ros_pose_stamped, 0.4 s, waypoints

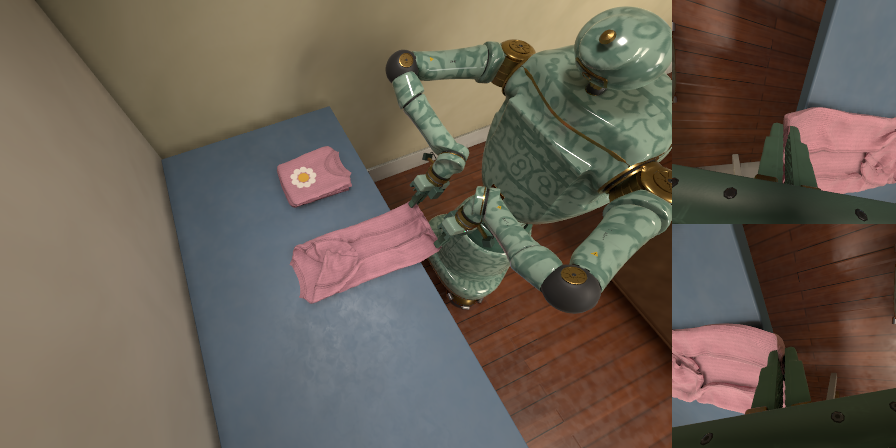R 419 -81 66, 39 1 -92, -92 1 -39, 5. L 417 77 64, 38 1 -92, 92 0 38, 5. Base. Camera 851 325 971, -16 -43 -89, -92 39 -2
right_pose: {position: {x: 0.4194, y: -0.0811, z: 0.0657}, orientation: {x: -0.691, y: 0.695, z: -0.137, w: 0.143}}
right_gripper: {position: 0.0047}
left_pose: {position: {x: 0.4166, y: 0.0774, z: 0.0641}, orientation: {x: 0.693, y: 0.693, z: 0.141, w: 0.135}}
left_gripper: {position: 0.0047}
base: {forward: 0.0000, left: 0.0000, turn_left: 0.000}

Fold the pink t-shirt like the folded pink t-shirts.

right_pose: {position: {x: 0.4408, y: -0.0812, z: 0.1147}, orientation: {x: -0.697, y: 0.702, z: -0.099, w: 0.105}}
right_gripper: {position: 0.0000}
left_pose: {position: {x: 0.4380, y: 0.0772, z: 0.1133}, orientation: {x: 0.698, y: 0.702, z: 0.104, w: 0.096}}
left_gripper: {position: 0.0061}
base: {forward: -0.0002, left: 0.0000, turn_left: 0.000}
